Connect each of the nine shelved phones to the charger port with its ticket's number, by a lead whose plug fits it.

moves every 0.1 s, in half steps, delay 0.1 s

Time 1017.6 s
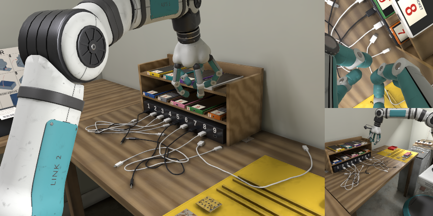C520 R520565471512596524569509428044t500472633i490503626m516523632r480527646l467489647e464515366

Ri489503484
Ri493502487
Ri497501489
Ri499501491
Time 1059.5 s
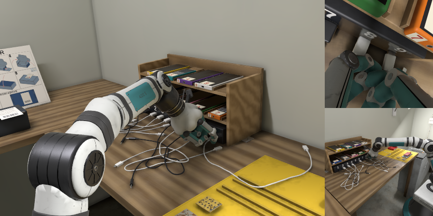C520 R525610477555580525526513404018t500492636i479507590m516524647r513504614l507494617e457563366

R497496496508500507500t500498501m500499500
hold
Rt500498501
Rt500498501
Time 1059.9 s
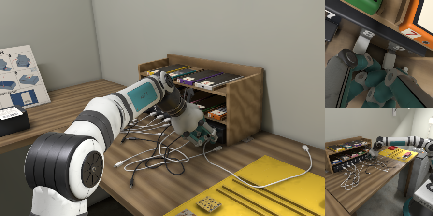C520 R525610477552580529525518405019t500490638i479507590m516523647r513504614l507494617e457562363

hold
Rt500498501
Rt500498501
hold
Rt500498501
Rt500498501
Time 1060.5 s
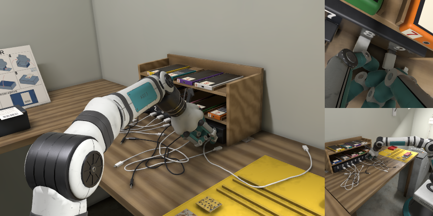C520 R525610477552580529525518405022t500486640i479507590m516523647r513504614l507494617e457562364

hold
Rt500498501
hold
Rt500498501
R499496497t500488501i501499503r497486488l507511484
R496490495499496502500t500483501r497485488
R491482491499492502500t500483501r497485488
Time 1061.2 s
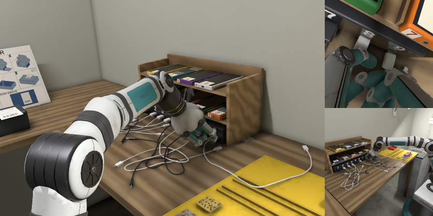C520 R525609477552581529526517405026t500479641i478507590m516523647r513503614l507495616e457562363

R489478487498484503500t500484499r497485488
R489478487495478504500t500486498r497485487
R493486492496484503500t500499497
Rt500506498
